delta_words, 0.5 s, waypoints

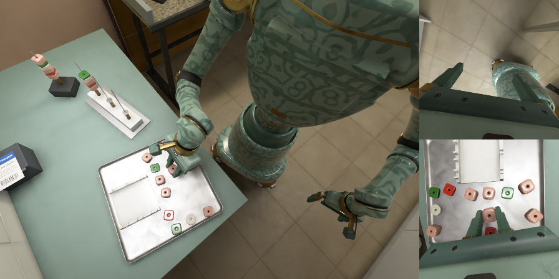R -87 609 167, -34 90 -27, -61 0 79, 28. L 458 740 62, 0 100 0, -84 0 54, 110. Base. Camera 1413, 4 91 41, 100 -5 0

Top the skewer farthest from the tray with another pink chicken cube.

R left 83 up 87 away 146 ccw 6 close 5 L right 0 B500500500
